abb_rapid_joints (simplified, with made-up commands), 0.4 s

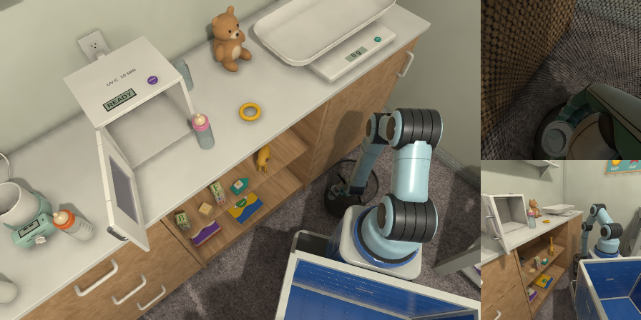R joints -10 58 76 54 0 -31 51, 645 116 90, -14 45 -88, 79 -49 -37, 49, tips 18 22 147, 25 89 149, 4 89 149, -15 84 145, -32 86 130. Camera -146 290 1720, 45 21 -87, 29 -95 -7
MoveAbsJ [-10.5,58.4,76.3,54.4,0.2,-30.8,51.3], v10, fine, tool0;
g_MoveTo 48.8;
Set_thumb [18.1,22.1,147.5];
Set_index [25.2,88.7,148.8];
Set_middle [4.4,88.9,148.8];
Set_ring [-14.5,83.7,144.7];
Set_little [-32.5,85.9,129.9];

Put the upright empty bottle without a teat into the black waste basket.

MoveAbsJ [-10.6,59.1,76.1,53.9,0.6,-30.9,51.1], v10, fine, tool0;
g_MoveTo 34.3;
Set_thumb [18.2,29.7,146.4];
Set_index [25.0,82.2,147.8];
Set_middle [4.6,84.8,147.8];
Set_little [-32.4,85.7,129.9];
